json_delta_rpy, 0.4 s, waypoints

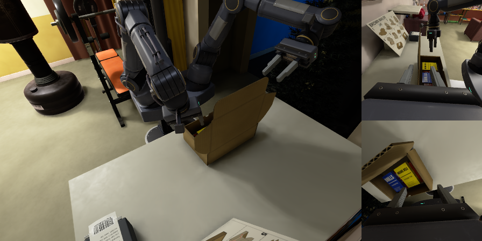R 490 -127 147, -16 28 -94, -35 -91 -22, 81. L 547 157 280, 8 -88 -47, -100 -8 -3, 44. Base. Camera 905 -318 611, -67 26 -69, 44 89 -9

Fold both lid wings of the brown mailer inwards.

{"right": {"position": {"x": 9.2, "y": -49.1, "z": 10.0}, "rotation": {"roll": 6.6, "pitch": 8.8, "yaw": -14.0}, "grip": 0.62}, "left": {"position": {"x": -0.2, "y": 0.1, "z": 0.5}}, "base": {"forward": 0.0, "left": 0.2, "turn_left": 0.0}}
